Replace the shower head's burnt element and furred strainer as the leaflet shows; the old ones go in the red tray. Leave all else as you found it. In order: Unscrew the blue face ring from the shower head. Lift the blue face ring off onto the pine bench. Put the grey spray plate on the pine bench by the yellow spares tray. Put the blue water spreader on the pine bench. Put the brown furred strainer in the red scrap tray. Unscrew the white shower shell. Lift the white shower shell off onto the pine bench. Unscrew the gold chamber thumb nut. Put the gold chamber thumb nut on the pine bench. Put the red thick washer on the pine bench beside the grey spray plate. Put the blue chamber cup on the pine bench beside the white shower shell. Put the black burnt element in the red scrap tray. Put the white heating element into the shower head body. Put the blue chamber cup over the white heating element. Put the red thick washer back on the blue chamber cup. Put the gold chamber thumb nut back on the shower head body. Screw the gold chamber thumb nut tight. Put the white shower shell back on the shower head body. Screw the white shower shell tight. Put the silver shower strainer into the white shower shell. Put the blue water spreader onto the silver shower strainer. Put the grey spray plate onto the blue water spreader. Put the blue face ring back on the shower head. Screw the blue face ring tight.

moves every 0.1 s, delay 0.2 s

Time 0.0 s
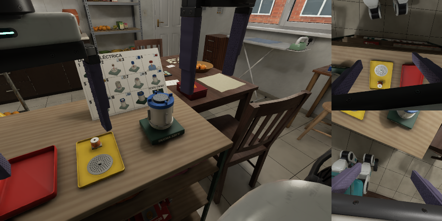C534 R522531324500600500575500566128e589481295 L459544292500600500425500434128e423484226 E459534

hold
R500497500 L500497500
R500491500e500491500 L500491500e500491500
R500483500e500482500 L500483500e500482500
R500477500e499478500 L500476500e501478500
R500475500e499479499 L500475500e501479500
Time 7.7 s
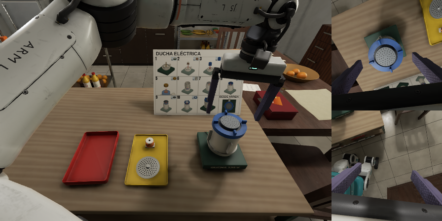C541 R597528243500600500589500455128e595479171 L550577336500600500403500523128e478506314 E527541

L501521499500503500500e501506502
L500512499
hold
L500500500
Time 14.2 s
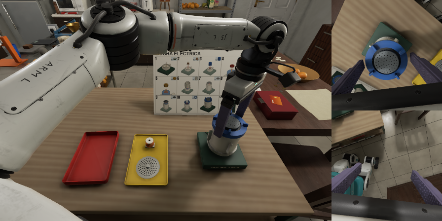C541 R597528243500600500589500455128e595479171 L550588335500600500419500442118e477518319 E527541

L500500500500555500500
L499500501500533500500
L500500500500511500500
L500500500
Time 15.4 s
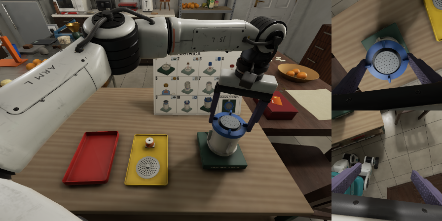C541 R597528243500600500589500455128e595479171 L551588336500600500406500534104e477520320 E527541

L500501500500444500500e501493498
L500501500500443500500
L500500500500443500500
L500500500500442500500
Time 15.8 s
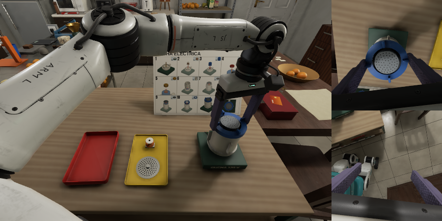C541 R597528243500600500589500455128e595479171 L551588336500600500406500467104e477519319 E527541

L499500500500442500500
L499500500500443500500
L499500500500443500500e502492497
L499500500500442500500
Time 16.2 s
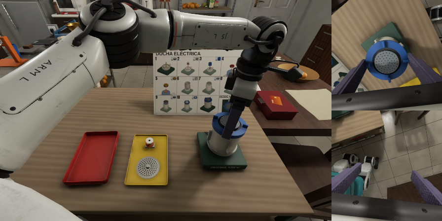C541 R597528243500600500589500455128e595479171 L551588336500600500465500406104e477517318 E527541

L499500500500442500500
L499500500500443500500
L499500499500443500500
L499500499500442500500e502492496
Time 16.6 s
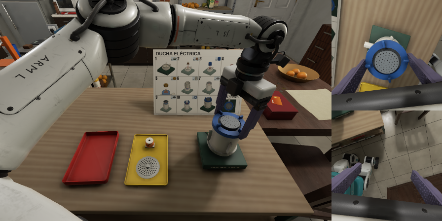C541 R597528243500600500589500455128e595479171 L551588336500600500550500413104e478514317 E527541

L500500499500442500500
L500500499500442500500
L500500499500443500500
L500500499500443500500e503491494
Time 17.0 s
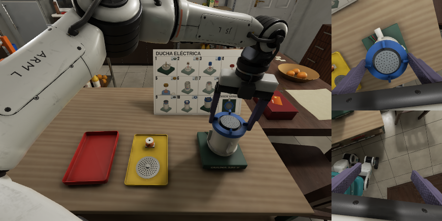C541 R597528243500600500589500455128e595479171 L551588336500600500598500483104e479511315 E527541

L500500499500443500500
L500500499500446500500
L500500499500466500500
hold
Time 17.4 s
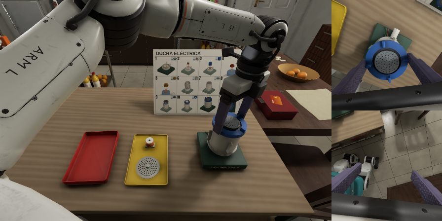C541 R597527243500600500589500455128e595478171 L551588336500600500577500564104e480507313 E527541

hold
hold
L500501500500500500514
hold
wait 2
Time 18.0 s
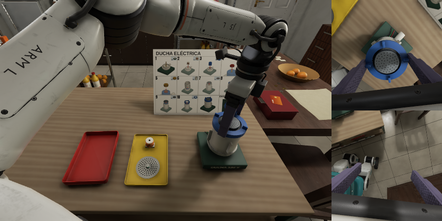C541 R597527243500600500589500455128e595478171 L551588336500600500563500578104e481506312 E527541

hold
L500499500
L500499500500513500500
L500500500500536500500
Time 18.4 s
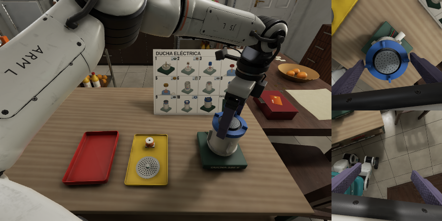C541 R597527243500600500589500455128e595478171 L550588336500600500563500578118e481506313 E527541

L500500500500552500500
L500500500500557500500
L500500500500558500500
L500500500500558500500e498505504
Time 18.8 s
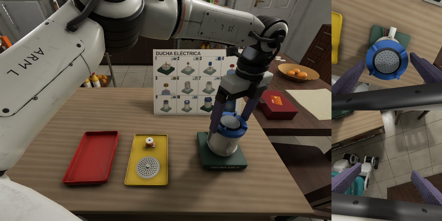C541 R597527243500600500589500455128e595479171 L551588336500600500595500531118e480508314 E527541

L500500500499557500500
L500500500500557500500
L500500500500558500500
L500500500500558500500
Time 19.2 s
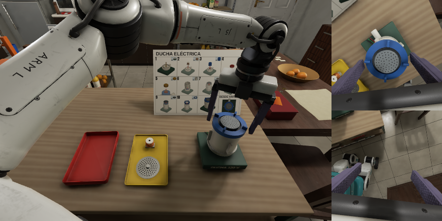C541 R597528243500600500589500455128e595479171 L550588336500600500584500446118e479511316 E527541

L500500500500557500500
L500500500499557500500
L500500500499557500500e499504501
L500501500500557500500
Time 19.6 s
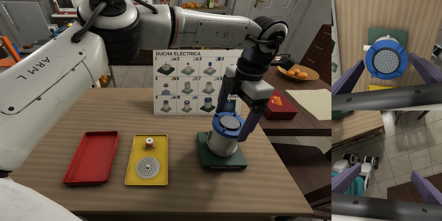C541 R597528243500600500589500455128e595479171 L550588335500600500513500401118e478515318 E527541

L500500500500558500500
L500500500500558500500
L500500501500557500500
L500500500500557500500
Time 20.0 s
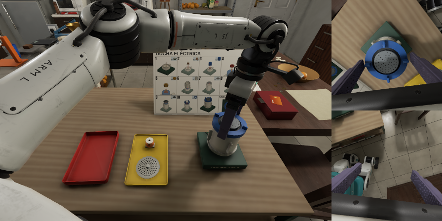C541 R597528243500600500589500455128e595479171 L550588336500600500432500427118e478517318 E527541

L500500500500557500500
L500500500500557500500
L500500500500545500500
L500500500500521500500
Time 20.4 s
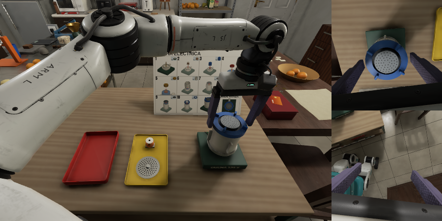C541 R597528243500600500589500455128e595479171 L550588336500600500400500505118e477519319 E527541

L500500500500505500500
hold
hold
L500500500500499500460
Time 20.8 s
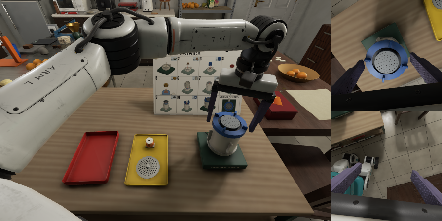C541 R597528243500600500589500455128e595479171 L550588336500600500406500535118e477521320 E527541

L500500500500500500460
L500500500500500500460
hold
L500500500500500501490
L500500500500500500490
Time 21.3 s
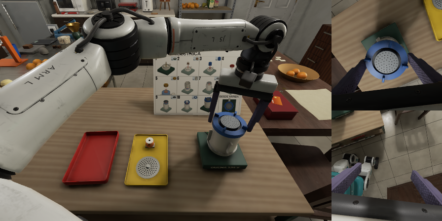C541 R597528243500600500589500455128e595479171 L551588336500600500406500535104e477521320 E527541

L500500500500487500490e501495499
L500500500500464501500
L500500500500448500500
L500500500500443500500
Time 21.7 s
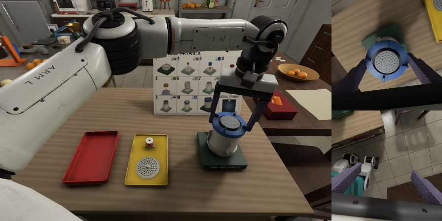C541 R597528243500600500589500455128e595479171 L551588336500600500404500527104e477520320 E527541

L500500500500442501500
L500500500500442500500
L500500500500442500500
L500500500500443500500e502492497
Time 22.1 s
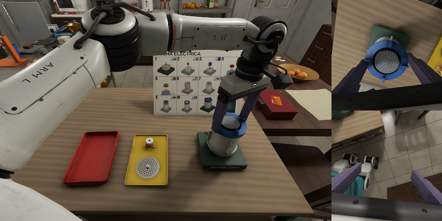C541 R597528243500600500589500455128e595479171 L551588336500600500415500447104e477518319 E527541

L500500500500443500500
L500500500500442500500
L500500500500442500500
L500500500500443500500
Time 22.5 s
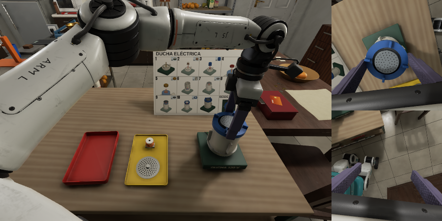C541 R597528243500600500589500455128e595479171 L551588336500600500486500401104e478515318 E527541

L500500500500443500500
L500500500500442500500e502491495
L500500500500442500500
L500500500500443500500
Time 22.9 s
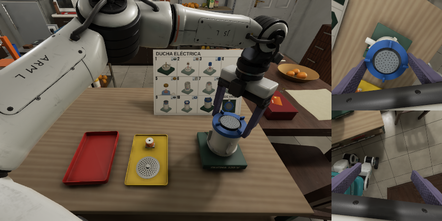C541 R597528243500600500589500455128e595479171 L551588336500600500567500426104e478513317 E527541

L500500500500443500500
L500500499500442500500
L500499499500442500500
L500497500500443500500e503489493
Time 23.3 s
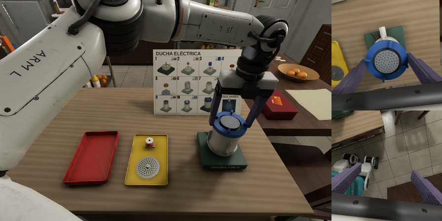C541 R597528243500600500589500455128e595479171 L551588336500600500600500504104e479510315 E527541

L500496500500456500500
L500497500500479500500
hold
hold
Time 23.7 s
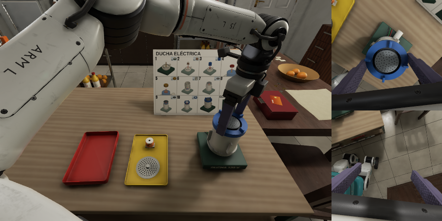C541 R597528243500600500589500455128e595479171 L551587336500600500567500574104e481506312 E527541

L500500500500500500500
hold
hold
L500486500
L498474502500501500500
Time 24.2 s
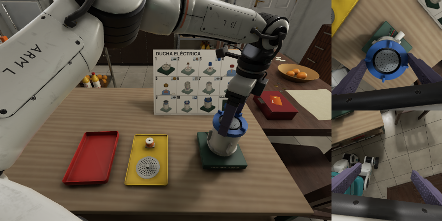C541 R597528243500600500589500455128e595479171 L551587336500600500563500577104e481506312 E527541

L489474511500506500500
L478483521500511500500
L467494533500516500500
L459504540500519500500
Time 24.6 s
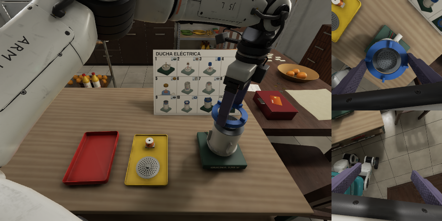C541 R597528243500600500589500455128e595479171 L547578339500600500568500573104e478503312 E527541

L458517540500520500500
L461529537500520500500
L470542529500520501500
L478552522501520501500
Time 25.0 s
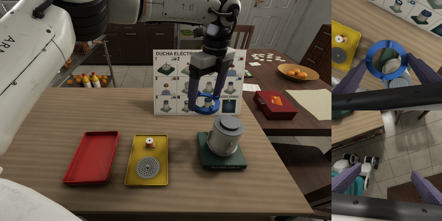C541 R597528243500600500589500455128e595479171 L530582355500600500586500551104e466505319 E527541

L484557516501520500500
L487557513501519500500
L490551510501517500500
L492543508500515500500e501523503
